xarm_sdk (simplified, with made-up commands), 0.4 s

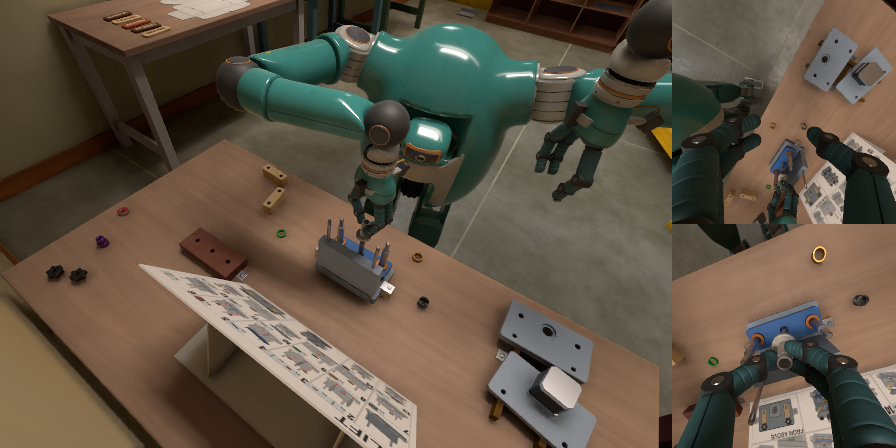R 392 -66 166, 0 -1 -100, 50 86 -1, 8, tips 0 -15 145, 12 9 146, -12 12 146. L 320 224 333, -1 0 -100, 98 21 -1, 50, tips 0 34 146, 12 -33 147, -12 -33 146. Base. Camera 851 4 682, -63 -19 -75, -34 94 6
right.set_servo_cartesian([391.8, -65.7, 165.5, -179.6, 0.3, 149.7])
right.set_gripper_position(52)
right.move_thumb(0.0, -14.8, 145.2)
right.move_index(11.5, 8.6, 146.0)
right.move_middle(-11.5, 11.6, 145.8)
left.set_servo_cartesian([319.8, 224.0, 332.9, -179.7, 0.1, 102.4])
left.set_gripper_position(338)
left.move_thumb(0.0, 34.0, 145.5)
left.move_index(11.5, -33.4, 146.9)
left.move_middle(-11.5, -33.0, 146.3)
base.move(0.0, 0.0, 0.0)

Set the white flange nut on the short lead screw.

right.set_servo_cartesian([391.7, -65.8, 156.2, -179.6, 0.3, 149.7])
right.set_gripper_position(0)
right.move_thumb(0.0, -8.3, 142.6)
right.move_index(11.5, 4.3, 144.4)
right.move_middle(-11.5, 5.9, 143.7)
left.set_servo_cartesian([319.8, 224.0, 332.9, -179.6, 0.1, 102.4])
left.set_gripper_position(334)
left.move_thumb(0.0, 33.3, 145.2)
left.move_index(11.5, -33.3, 147.0)
left.move_middle(-11.5, -32.3, 146.5)
base.move(0.2, -0.1, 0.0)
